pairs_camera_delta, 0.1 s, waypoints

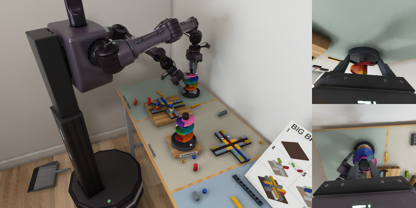R 231 -214 1333, 1 81 59, 42 53 -74, 31. L 199 -108 1427, 62 74 26, 35 -56 75, 85. Base. Camera 797, -2 -81 -59

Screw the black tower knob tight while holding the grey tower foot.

R: position x=+0 y=+0 z=+0 rotation rx=+0.4 ry=+42.9 rz=+31.3 grip=-6 | L: position x=-1 y=+7 z=+5 rotation rx=+0.4 ry=-0.8 rz=+0.3 | base forward=+0 left=+0 turn_left=+0.0
